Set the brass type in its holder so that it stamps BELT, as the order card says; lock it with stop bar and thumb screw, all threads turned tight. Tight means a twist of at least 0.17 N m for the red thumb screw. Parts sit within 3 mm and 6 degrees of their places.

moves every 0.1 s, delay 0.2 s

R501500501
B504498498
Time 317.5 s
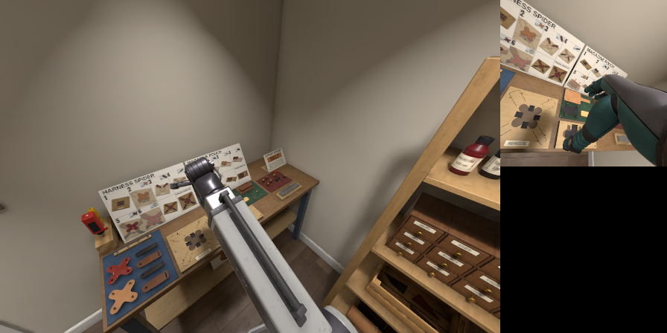C534 R450624380500600500470500595093t515490622i521603619m504605623r487605619l472601598e476585337

B513492493
B524484486
B535477479
B543471475
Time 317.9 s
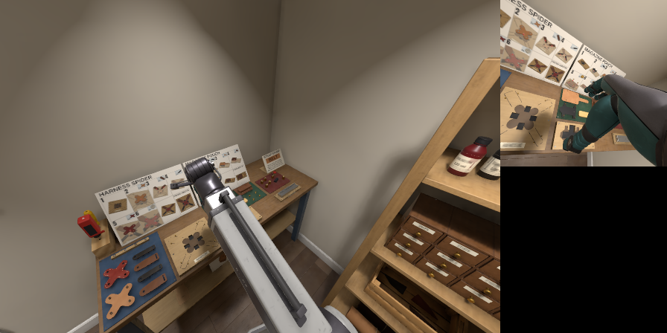C534 R451624380501600500470500595093t515490622i521603619m504605623r487605619l472601598e477585338

B548468472
B550467471
B548468472
B542472475
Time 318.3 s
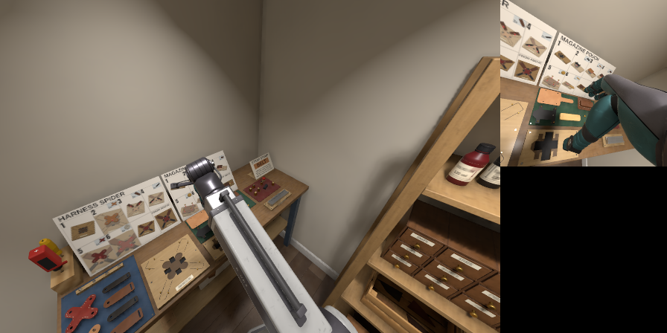C534 R451624380500600500470500595093t515490622i521603619m504605623r487605619l472601598e476585337

B534477480
R500499499 B523485486
B511493493
hold
